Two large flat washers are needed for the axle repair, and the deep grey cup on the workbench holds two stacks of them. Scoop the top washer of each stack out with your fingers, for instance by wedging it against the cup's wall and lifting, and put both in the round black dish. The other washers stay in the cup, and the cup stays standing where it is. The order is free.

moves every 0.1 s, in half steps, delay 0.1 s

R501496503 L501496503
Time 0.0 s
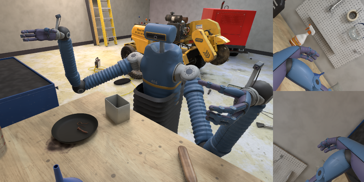C528 R383537466536486408407506463116t515473639i523611642m506611642r489611637e388658567 L553558357401486507509487599116t515527639i523389642m506389642r489389637e605678417

R501492505 L500492504
R501482505e509496489 L501482505e510490503
R503470507e515486483 L501468505e519476507
R505456508499500502500e518472485 L504456505497500501500e520464510
R503452507e517466487 L503452507e517460510
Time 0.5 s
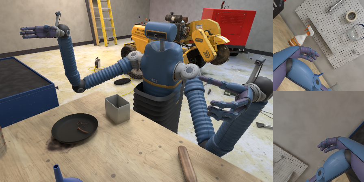C528 R384531467536486408407505463116t515473639i523611642m506611642r489611637e390653564 L554552357401486507509487599116t515527639i523389642m506389642r489389637e608673417

R500446504e516458486 L501444505e517452506
R498446503e514458488 L499444502e514450504
R497452501e515462491 L499452502e510456506
R497458501e513466494 L498456503e506460509
R498458503e512466496 L498456503e506460509
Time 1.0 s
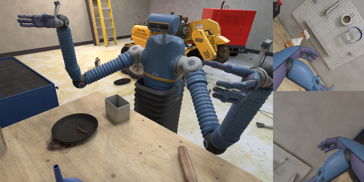C528 R384518467536486408407505463116t515473639i523611642m506611642r489611637e393641562 L554539358401486507509488599116t515527639i523389642m506389642r489389637e612660419

R500456504e512464496 L501454503e506458509
R501456503e512464496 L501454503e506458509
R501456503e513464494 L498454503e506458506
R499458502e512466496 L498458503e505462508
R498460503e511466497 L499458502e505460508
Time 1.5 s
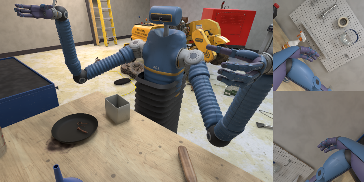C528 R384507467536486408407505463116t515473639i523611642m506611642r489611637e395630560 L554528357401486507509487599116t515527639i523389642m506389642r489389637e614648420

R498458503e511464497 L499456502e506458506
R498458503e512466496 L500456504e506460506
R498458503e511464493 L500456504e506460506
R498458503e511464493 L498456503e507458504
R499460502e511466493 L498458503e509460505
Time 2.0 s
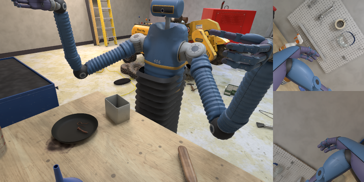C528 R383496466536486408407505463116t515473639i523611642m506611642r489611637e398619559 L554517357401486507509487599116t515527639i523389642m506389642r489389637e616636421

R499460502e512466491 L499458502e509460505
R498460503e512466491 L499458502e509460505
R500464504e513470494 L500464504503500499500e509464508
R500476504e513482494 L500476504e510474511
R500488504e512494491 L498486503500500500500e509488508
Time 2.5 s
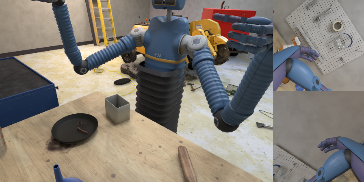C528 R383487466536486408407505463116t515473639i523611642m506611642r489611637e401611558 L554508357401486507509486599116t515527639i523389642m506389642r489389637e620626423

R499498502501500498500e508502491
hold
hold
hold
L498494508498500499500
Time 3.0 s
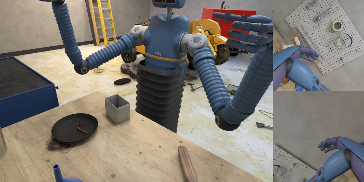C528 R383487466536487407407506463116t515473639i523611642m506611642r489611637e401611557 L553508357401486507509487599116t515527639i523389642m506389642r489389637e620626423

L483502520494502494500t500497501i500504500m500504500r500504500
L465512535489504487500t500494502i500507500m500507500r500507500
L445522548483506478500t500491502i500510500m500510500r500510500
L434530558478508475500t500490501i500510500m500510500r500510500
L428534564477510472500t500492503i500510500m500510500r500510500
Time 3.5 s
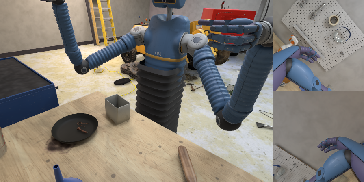C528 R383487466536487407407506463116t515473639i523611642m506611642r489611637e401611557 L542515366401502512512497599102t515517641i523400642m506400642r490400637e623627424

L428536564477510472500t500491501i500510500m500510500r500510500
L432536562477510472500t500489500i500510500m500511500r500511500
R500496504 L434538558477510472500t500495498i500511500m500511500r500511500
L438538556477508472500t500497499i500511500m500511500r500510500
L440538557477508472500t499495500i500505500m500505500r500505500
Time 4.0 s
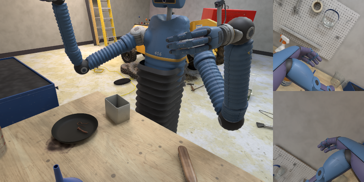C528 R383487466536487407407506463116t515473639i523611642m506611642r489611637e401611557 L525527381406530517521513597075t515508644i523418642m506418642r490417637e626626424

L441538555477510472500i500504500m500504500r500504500
L442538553477510472500t500492499r500502500
L445538551477508472500
L446538549477510472500
L449538546477510472500t500498500
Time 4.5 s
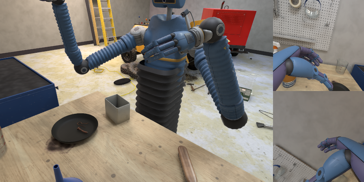C528 R383487466536487407407506463116t515473639i523611642m506611642r489611637e401611557 L510541394419557515534526590061t515498643i523422642m506421642r490420637e626621422

L451538545477510472500
L452536544477508472500
L453534542477508472500
L457534539477510472500
L458532538477510472500
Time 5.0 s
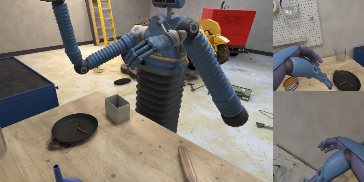C528 R383487466536487407407506463116t515473639i523611642m506611642r489611637e401611557 L498553404438578506549533581059t515495643i523422642m506421642r490420637e622614417

L459530536477508472500
L460530534477508472500
L463528534477510472500
L463524534477510472500
L462522531476508474500
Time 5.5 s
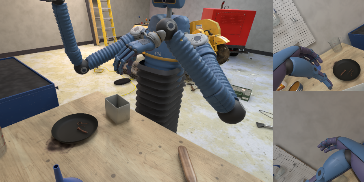C528 R383487466536487407407506463116t515473639i523611642m506611642r489611637e401611557 L488562412460591492564534569059t515495643i523422642m506421642r490420637e613606413

L464522528478508475500
L472516523483508478500
L481508516487506483500
L492502509492502490500
hold
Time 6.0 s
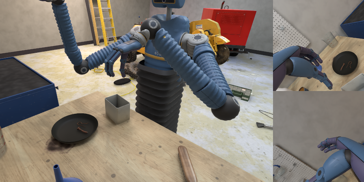C528 R383487466536487407407506463116t515473639i523611642m506611642r489611637e401611557 L482567416477595480574531560059t515495643i523422642m506421642r490420637e604601411

hold
hold
L501498503
hold
L501496505
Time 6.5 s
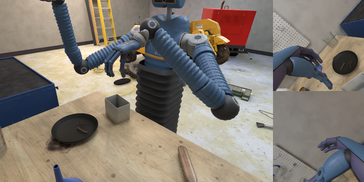C528 R383487466536487407407506463116t515473639i523611642m506611642r489611637e401611557 L482567416476595480574531560059t515495643i523422642m506421642r490420637e604601411

hold
L502494504
hold
hold
L498528496501502498500t500498500i500502500m500502500r500502500
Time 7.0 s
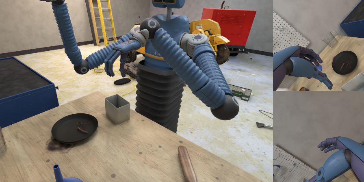C528 R383487466536487407407506463116t515473639i523611642m506611642r489611637e401611557 L482567417476595480574531560059t515495643i523422642m506421642r490420637e604600411

L495562492504502498500t500496500i500505500m500505500r500505500
L494582491505500496500t500491501i500505499m500503499
L494584491505500496500t500499500i500501500m500501500r500501500
L495582492503500495500i500501500m500501500r500501500
L495572492503500495500
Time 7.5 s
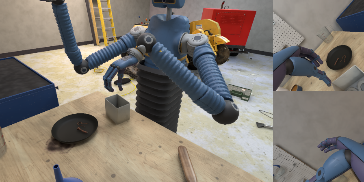C528 R383487466536487407407506463116t515473639i523611642m506611642r489611637e401611557 L481587414480597484575526561050t515490644i523426642m506425642r490425637e609611415

L498542496i500501500
L500512500
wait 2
L502496501
hold
L503494499
hold
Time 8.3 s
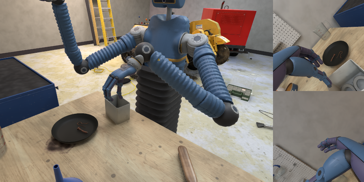C528 R383487466536487407407506463116t515473639i523611642m506611642r489611637e401611557 L480593414481597485575524561049t515491644i523427642m506426642r490426637e611614416

hold
hold
L499500502499500502500t500504499i500496500m500497500r500497500
L493506503498500503500t500502500i500498500m500498500r500498500
L495512501497500505500t500505499i500495500m500495500r500495500
L496514500497500505500t500502500i500499500m500499500r500499500
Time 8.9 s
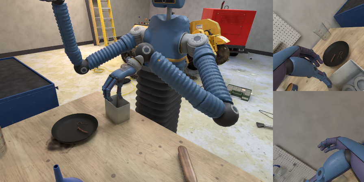C528 R383487466536487407407506463116t515473639i523611642m506611642r489611637e401611557 L479594413480597484575526561054t515493644i523424642m506424642r490423637e611615417

L497514498495500504500t500505499i500496500m500496500r500496500
L497516498495500504500t500502500i500499500m500499500r500499500
L497516498497500505500t500505499i500496500m500496500r500495500
L498514499497500505500t500502500i500498500m500499500r500498500
L498514499t500504499i500495500m500496500r500496500
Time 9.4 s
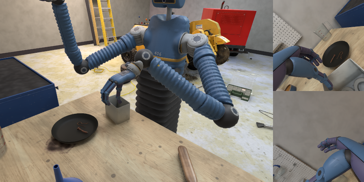C528 R383487466536487407407506463116t515473639i523611642m506611642r489611637e401611557 L478599412476595481574531560064t515498643i523419642m506419642r490418637e614619419

L497516498498500503500t500501500i500498500m500498500r500499500
L496516500497500505500t500504499i500496500m500495500r500496500
L497516498495500504500t500502500i500499500m500498500r500499500
L497514498495500504500t500505499i500496500m500496500r500496500
L497514498497500505500t500502499i500499500m500499500r500498500
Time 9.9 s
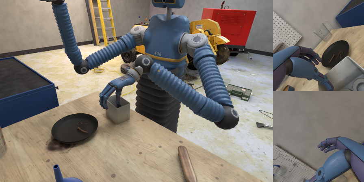C528 R383487466536487407407506463116t515473639i523611642m506611642r489611637e401611557 L476604411473594478573535559072t515502642i523415642m506415642r490415637e616622421

L497514501497500505500t500504499i500496500m500496500r500495500
L498516499t500502500i500498500m500498500r500498500
L497516498496500502500t500505499i500495500m500495500r500496500
L497514498495500504500t500501500i500499500m500499500r500499500e509508505
L497514498497500505500t500504500i500496500m500496500r500496500
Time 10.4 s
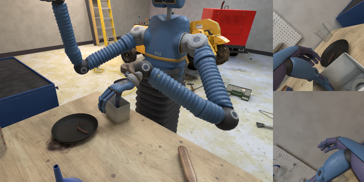C528 R383487466536487407407506463116t515473639i523611642m506611642r489611637e401611557 L475609410469592475572539558083t515507641i523410642m506409642r489409638e618625423

L497512498497500505500t500502501i500498500m500498500r500498500
L497510498497500505500t500504502i500495500m500495500r500495500
L495506497497500505500t500506500i500493500m500493500r500493500
L497502498t500510498i500491500m500491500r500490500
Lt500511497i500490500m500490500r500490500
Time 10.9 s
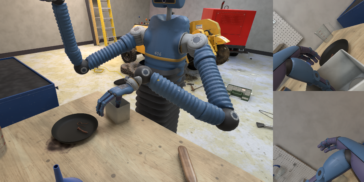C528 R383487466536487407407506463116t515473639i523611642m506611642r489611637e401611557 L473612409466590473570544557096t515513643i523402642m506402642r489401638e619628424

Lt500511497i500490500m500490500r500490500
Lt500508497i500492500m500492500r500492500
hold
hold
hold
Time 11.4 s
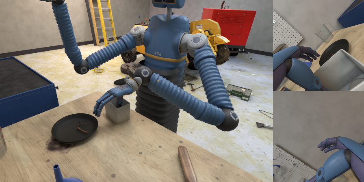C528 R383487466536487407407506463116t515473639i523611642m506611642r489611637e401611557 L473612409466590473570544557116t515526639i523389642m506390642r489388638e619628425

hold
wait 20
L502500501
L500504500
L498508499
L500508500
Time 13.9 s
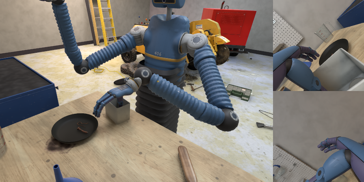C528 R383487466536487407407506463116t515473639i523611642m506611642r489611637e401611557 L473614408465590473570544557116t515527638i523389642m506389642r489388638e619628425

L502508501
L502508501
L502508501
L501504503
L501502503
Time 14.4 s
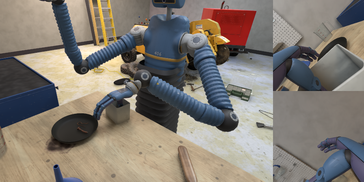C528 R383487466536487407407506463116t515473639i523611642m506611642r489611637e401611557 L473616408466590473570544557116t515527638i523389642m506389642r489388638e620630426

L501502503
hold
L502496501
Lt501500500
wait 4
Lt500501500
hold
hold
hold
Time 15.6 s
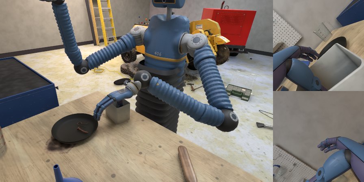C528 R383487466536487407407506463116t515473639i523611642m506611642r489611637e401611557 L473617408466590473570544557116t515527638i523389642m506389642r489388638e620630426

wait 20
L498496499
L493496496498500499500
L490496497
L492496498
L493496496
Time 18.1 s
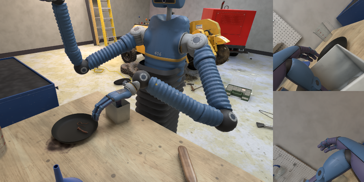C528 R383487466536487407407506463116t515473639i523611642m506611642r489611637e401611557 L471617407466590472570544556116t515527638i523389642m506389642r489388638e618630426

L494496494
L496496495
L497496498
hold
L502498501
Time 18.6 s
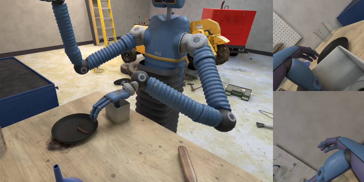C528 R383487466536487407407506463116t515473639i523611642m506611642r489611637e401611557 L469617406466590472570544556116t515528638i523389642m506389642r489388638e617630425

Lt500499501
hold
hold
hold
L504494505501500498500
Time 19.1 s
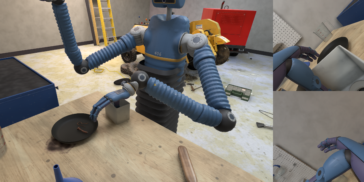C528 R383487466536487407407506463116t515473639i523611642m506611642r489611637e401611557 L470617406466590472570544556116t515527639i523389642m506389642r489388638e617630425

L509490508t499498501
L511484509502500497500t500499500
L513482510506500494500t500501500
L514484511507500493500
L516490512508500491500
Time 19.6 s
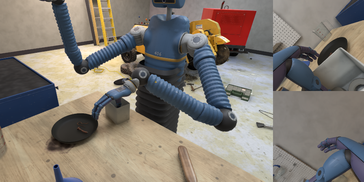C528 R383487466536487407407506463116t515473639i523611642m506611642r489611637e401611557 L472614408470592475572539558116t515527639i523389642m506389642r489388638e617627424

L518496513508500491500
L518500516506500490500
L517502515505500491500
L513504513505500496500
L511506509504500498500
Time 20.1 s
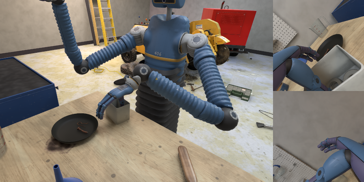C528 R383487466536487408407506463116t515473639i523611642m506611642r489611637e401611557 L477615412477595481574530560116t515527639i523389642m506389642r489388638e618626423

L507506507
hold
hold
hold
L502500501
L503502499
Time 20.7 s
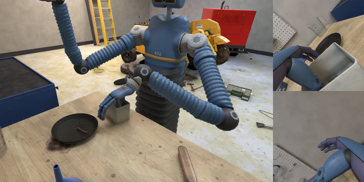C528 R383487466536487407407506463116t515473639i523611642m506611642r489611637e401611557 L478617412477596482574529560116t515527639i523389642m506389642r489388638e618626423

L503504499
L500502500
L500500500
L500498500499500502500
L500496500496500502500
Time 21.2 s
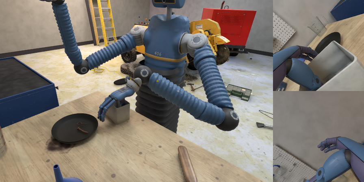C528 R383487466536487407407506463116t515473639i523611642m506611642r489611637e401611557 L478618412477596482574529560116t515527639i523389642m506389642r489388638e619627424

hold
hold
L499496502
hold
L502496501
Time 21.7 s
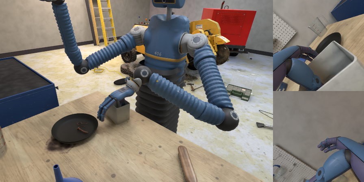C528 R383487466536487407407506463116t515473639i523611642m506611642r489611637e401611557 L477618412477595480574531560116t515527639i523389642m506389642r489388638e619627424

hold
hold
L501496503499500502500
L499496502
L500496500499500502500
L500494500499500502500
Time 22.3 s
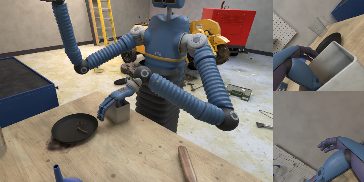C528 R383487466536487407407506463116t515473639i523611642m506611642r489611637e401611557 L477618411476595480574532559116t515528638i523389642m506389642r489388638e619627424

hold
hold
Lt500499501
hold
Lt500498501
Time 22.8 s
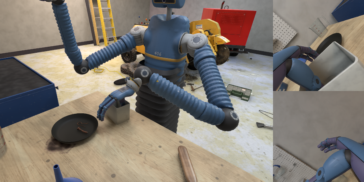C528 R383487466536487407407506463116t515473639i523611642m506611642r489611637e401611557 L477617411475595479574532559116t515528638i523389642m506389642r489388638e619627424

L502496501499500502500
L500496500
L502492501498500503500
L501488503498500503500
L502484504495500504500
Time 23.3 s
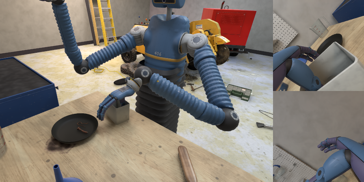C528 R383487466536487407407506463116t515473639i523611642m506611642r489611637e401611557 L477616411473594478573534559116t515527639i523389642m506389642r489388638e620627424

L502482501495500504500
L502480501496500507500
L501480503496500507500e505496499
L501480503494500506500
L502480501494500506500t500498501
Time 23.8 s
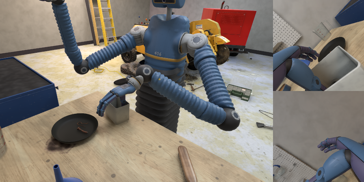C528 R383487466536487407407506463116t515473639i523611642m506611642r489611637e401610557 L477612411469591474571541557116t515527639i523389642m506389642r489388638e621626424

L500482500497500505500
L500484500497500505500
L500488500
hold
hold
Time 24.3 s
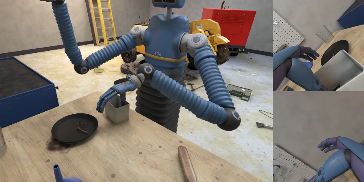C528 R383487466536487407407506463116t515473639i523611642m506611642r489611637e401611557 L476609411466590472570544556116t515526639i523389642m506389642r489388638e621626424

hold
L499490502498500503500t501500500
L497484501494500506500
L498482499494500506500
L498482499496500507500t499500500
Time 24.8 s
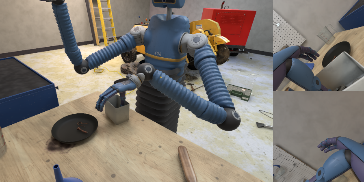C528 R383487466536487407407506463116t515473639i523611642m506611642r489611637e401611557 L476607410463588470569548555116t516526639i523389642m506389642r489388638e621627424

L495482497497500505500t499500500
L493484496
L490488494
L487492490
L486496489
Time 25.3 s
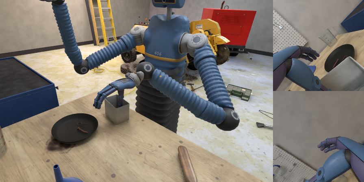C528 R383487466536487407407506463116t515473639i523611642m506611642r489611637e401611557 L473604408461587469568550554116t515527639i523389642m506389642r489388638e619626424

L486500489
L488502493
L490504494
L493504493
L496504495
